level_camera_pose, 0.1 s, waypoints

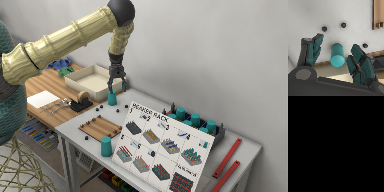R -146 796 1457, 0 100 -1, -94 0 -34, 68. Camera 926, 1 50 87, 100 -2 0
R464699614500600499406500466068

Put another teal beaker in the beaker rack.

R456700623500600500406500466068
